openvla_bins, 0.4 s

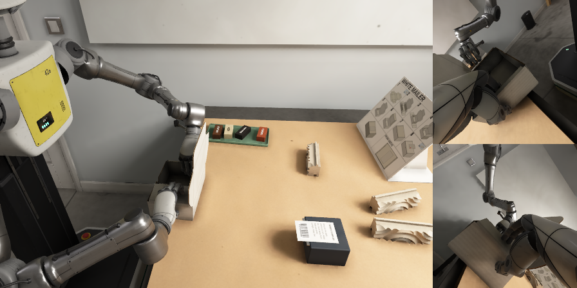R -137 194 1015, 27 18 95, -5 -98 20, 49, tips 13 18 134, 25 84 135, 7 83 136, -11 84 131. L -103 109 1226, 14 85 51, 28 -53 80, 3, tips 17 -42 132, 22 -61 133, 6 -60 134, -11 -58 131. Base. Camera 805, -2 -83 -56

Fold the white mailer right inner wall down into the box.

128 126 131 126 128 129 121 128 128 128 128 128 128 128 128 128 128 128 128 128 128 128 128 128 128 1 128 128 128 128 128 128 128 128 128 128 128 128 128 128 128
